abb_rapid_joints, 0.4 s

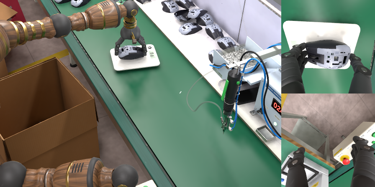R joints 52 -17 50 -11 -104 -78, 692 -57 92, 0 0 -100, 0 100 0, 126, tips 0 -75 145, 23 74 147, 0 74 147, -23 74 147. L joints 33 62 31 48 -86 -22, 393 825 56, 0 0 -100, -88 -47 0, 114, tips 0 67 146, 23 -65 147, 0 -64 147, -23 -64 147. Torso joints 696. Camera 971 -756 1353, -23 69 -68, 95 32 0
T_ROB_R: MoveAbsJ [52.3,-17.4,50.3,-10.9,-103.7,-78.4], vmax, fine, tool0;
T_ROB_R: g_MoveTo 126.1;
T_ROB_R: Set_thumb [0.0,-75.3,145.1];
T_ROB_R: Set_index [23.0,73.6,146.7];
T_ROB_R: Set_middle [0.0,73.6,146.7];
T_ROB_R: Set_ring [-23.0,73.6,146.7];
T_ROB_L: MoveAbsJ [32.9,61.7,30.7,47.9,-86.4,-21.5], vmax, fine, tool0;
T_ROB_L: g_MoveTo 114.1;
T_ROB_L: Set_thumb [0.0,67.3,145.8];
T_ROB_L: Set_index [23.0,-64.6,146.9];
T_ROB_L: Set_middle [0.0,-64.5,147.2];
T_ROB_L: Set_ring [-23.0,-64.5,147.1];
Set_torso [696.2];

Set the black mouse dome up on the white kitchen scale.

T_ROB_R: MoveAbsJ [52.6,-17.4,50.8,-10.9,-104.4,-78.5], vmax, fine, tool0;
T_ROB_L: MoveAbsJ [32.2,62.4,32.0,48.7,-87.2,-20.9], vmax, fine, tool0;
T_ROB_L: g_MoveTo 99.3;
T_ROB_L: Set_thumb [0.0,50.7,149.1];
T_ROB_L: Set_index [23.0,-55.4,148.6];
T_ROB_L: Set_middle [0.0,-54.3,149.1];
T_ROB_L: Set_ring [-23.0,-55.0,148.9];
Set_torso [681.6];
